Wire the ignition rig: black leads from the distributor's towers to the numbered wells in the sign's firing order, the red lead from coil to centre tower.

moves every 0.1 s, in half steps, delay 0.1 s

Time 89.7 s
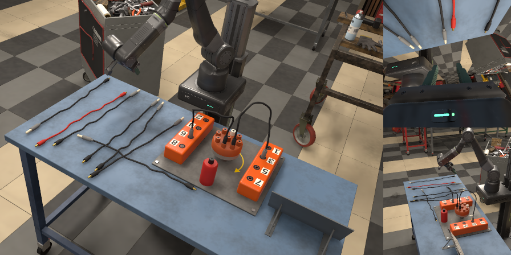C538 R459720615529575560416490553046e504612605

R410542572507494491500
R419546577507496489500
R425552580507496489500
R437558576507496489500
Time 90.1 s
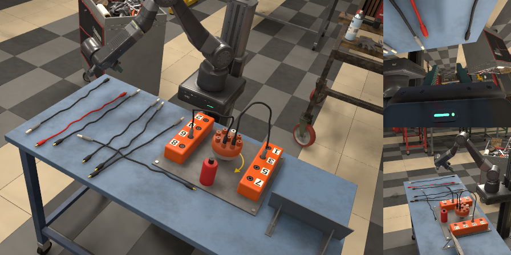C538 R439729630533569564414495551046e485625608

R452558566505498491500
R470552548503498494500
R486544530
R496526513
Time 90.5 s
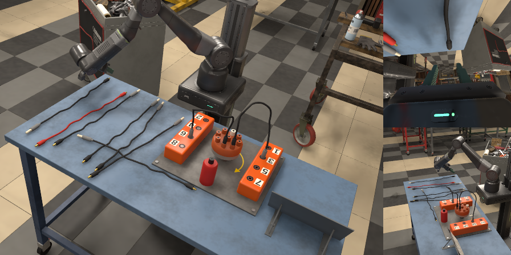C538 R428741644538565566413500549046e471639613

hold
hold
hold
hold
hold
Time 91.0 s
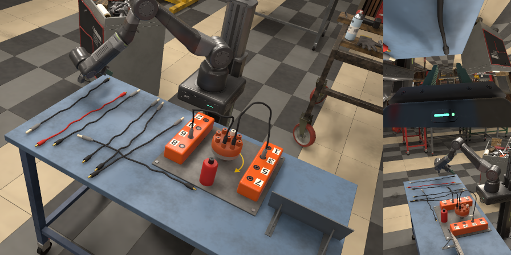C538 R427745645537564567413500549046e469641613

R504498500
hold
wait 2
R502516502500498500491
R502532502500498500482
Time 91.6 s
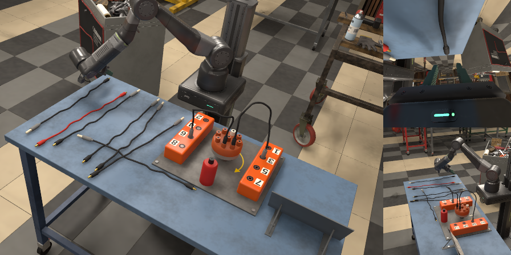C538 R427745645537564567413500548046e469641613

R502540502
R500538502500498500500
R502530502
R502520500
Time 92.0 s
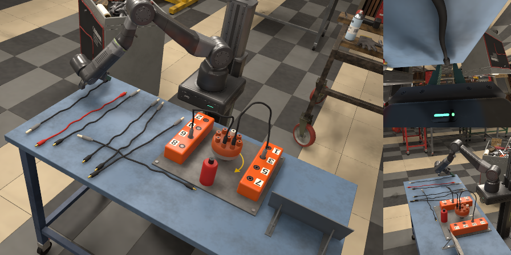C538 R427754646537564568412500547028e467647612

R502508500
R502502502500500500472
R502500502
hold
